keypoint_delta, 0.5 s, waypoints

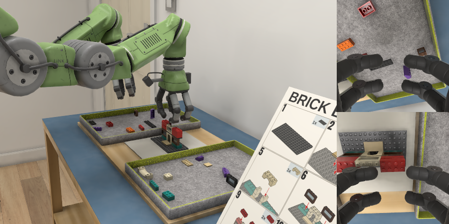R 18 350 1016, 1 100 0, -45 0 89, 33, tips 18 -25 131, 18 24 131, -18 23 130, -18 -24 130. L -126 324 1163, 24 97 0, -3 1 100, 24, tips 19 20 131, 18 -20 130, -18 -20 130, -18 20 130. Base. Camera 425, 0 31 95, 100 -1 0

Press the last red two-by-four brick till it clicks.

R495500500495500513508499487t500507499i500491500m500491500r500509500 L500500500501500495501500504t500499500i500500500m500501500r500500500 B500500500
